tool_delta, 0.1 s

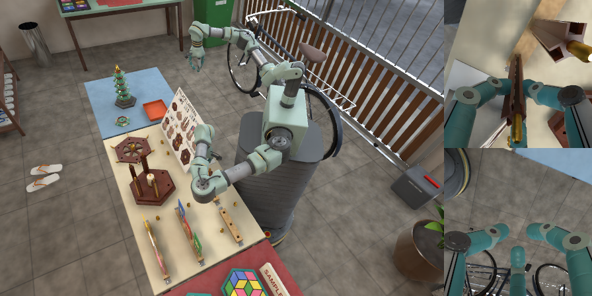R -89 935 1450, 0 100 0, -31 0 95, 24, tips 0 -20 147, 17 10 147, -17 10 147. L -21 1110 837, 0 100 0, -3 0 -100, 8, tips 0 11 145, 11 -7 146, -11 -5 146. Base. Camera 1241, 5 76 65, 100 -7 0

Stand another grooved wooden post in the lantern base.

R500500500500500500501t500500500i500500500m500500500 L500501497500500500513t500478486i470518475m529516476 B500500500
